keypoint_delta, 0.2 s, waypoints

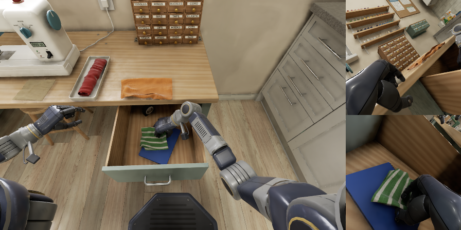R -50 707 359, -7 100 0, -100 -7 -3, 13, tips 15 27 124, 15 67 125, 7 43 74, -10 40 66, -22 39 60. L -378 516 352, 48 67 57, -43 74 -51, 22, tips 15 -21 124, 15 -73 125, 7 -44 74, -10 -40 66, -21 -39 59. Base. Head 0 55. Camera 744, 0 82 57, 100 0 0

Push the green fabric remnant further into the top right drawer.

R501500500508499499499499499t500500500i500500500m500500500r500500499l501500499 L500500500498503498502497502t500499500i500500500m500500499r500500500l499500499
